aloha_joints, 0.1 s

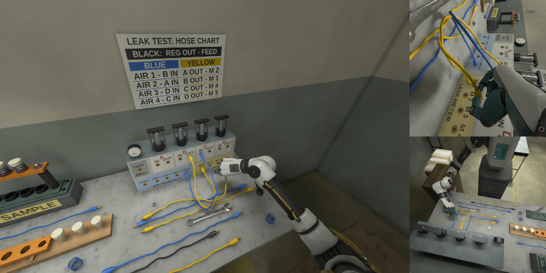R joints 6 42 111 68 -54 -87, 530 -318 951, 75 -10 -65, 16 99 4, 4, tips 19 34 106, 18 59 109, 7 45 62, -10 43 56, -22 42 50. Torso joints 378. Base. Head -22 33. Camera 83 -39 1498, 77 -31 -56, -38 -93 0
[0.102, 0.728, 1.938, 1.190, -0.945, -1.511, 0.04, 0.019, 0.034, 0.106, 0.018, 0.059, 0.109, 0.007, 0.045, 0.062, -0.010, 0.043, 0.056, -0.022, 0.042, 0.050, 0.378, 0.000, 0.000, 0.000, -0.385, 0.578]

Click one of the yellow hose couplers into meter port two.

[0.199, 0.665, 1.816, 1.335, -1.074, -1.737, 0.00, 0.021, 0.058, 0.090, 0.024, 0.034, 0.088, 0.007, 0.045, 0.062, -0.010, 0.043, 0.056, -0.021, 0.042, 0.050, 0.378, 0.000, 0.000, 0.000, -0.385, 0.579]
